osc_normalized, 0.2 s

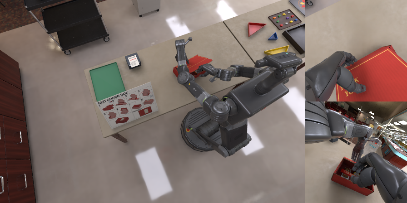R 345 58 224, 27 22 -94, 96 -1 27, 14, tips 15 32 125, 21 61 126, 4 61 125, -13 61 121, -27 64 109. L 550 30 108, -65 -20 -73, -75 1 66, 79, tips 14 0 124, 21 -94 126, 3 -94 126, -12 -94 122, -27 -95 107. Base. Camera -36 659 1309, 32 -15 -94, -50 -86 -3

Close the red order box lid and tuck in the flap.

[0.017, 0.000, 0.001, 0.000, 0.000, 0.000, 0.71, 0.000, 0.000, 0.000, 0.000, 0.000, 0.000, 0.000, 0.000, 0.000, 0.000, 0.000, 0.000, 0.000, 0.000, 0.000, 0.000, 0.000, 0.000, 0.000, 0.000, 0.000, -0.61, 0.000, 0.000, 0.000, 0.000, 0.000, 0.000, 0.000, 0.000, 0.000, 0.000, 0.000, 0.000, 0.000, 0.000, 0.000, 0.000, 0.000, 0.000]
